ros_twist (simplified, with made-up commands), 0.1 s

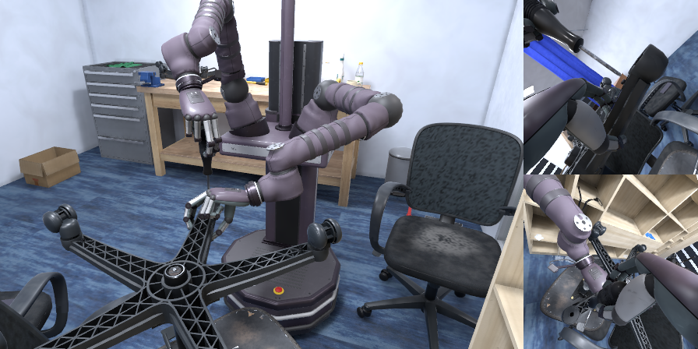R 645 -10 1073, -1 -2 -100, 65 76 -3, 27, tips 18 18 140, 24 60 140, 5 60 139, -9 37 57, -23 36 52. L 723 2 884, 46 -44 -77, -19 80 -57, 44, tips 15 -9 140, 25 -66 142, 6 -70 141, -9 -36 58, -23 -36 52. Camera 1365 404 1370, -86 -32 -41, -34 94 0

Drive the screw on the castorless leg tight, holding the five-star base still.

right_twist: {linear: {x: 0.000, y: -0.001, z: 0.000}, angular: {x: -0.01, y: -0.05, z: 2.16}}
right_gripper: {position: 0.012}
right_thumb: {thumb_x: 0.000, thumb_y: 0.000, thumb_z: 0.000}
right_index: {index_x: 0.000, index_y: 0.000, index_z: 0.000}
right_middle: {middle_x: 0.000, middle_y: 0.000, middle_z: 0.000}
right_ring: {ring_x: 0.000, ring_y: 0.000, ring_z: 0.000}
right_little: {little_x: 0.000, little_y: 0.000, little_z: 0.000}
left_twist: {linear: {x: 0.001, y: -0.004, z: -0.001}, angular: {x: 0.00, y: 0.00, z: 0.00}}
left_gripper: {position: 0.029}
left_thumb: {thumb_x: 0.000, thumb_y: 0.000, thumb_z: 0.000}
left_index: {index_x: 0.000, index_y: 0.000, index_z: 0.000}
left_middle: {middle_x: 0.000, middle_y: 0.000, middle_z: 0.000}
left_ring: {ring_x: 0.000, ring_y: 0.000, ring_z: 0.000}
left_little: {little_x: 0.000, little_y: 0.000, little_z: 0.000}
